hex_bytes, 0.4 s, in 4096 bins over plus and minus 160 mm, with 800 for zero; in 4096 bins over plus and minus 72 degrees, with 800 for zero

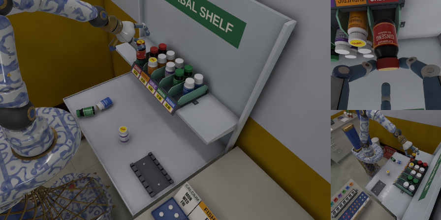R -75 594 923, 60 66 46, -20 -44 88, 48, tips 0 -26 147, 28 16 147, -32 19 146. Base. Camera 1728, 4 76 65, 100 -5 0

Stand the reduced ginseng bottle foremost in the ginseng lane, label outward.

8217F183480080F808C4A800800800800800800800800800800800800
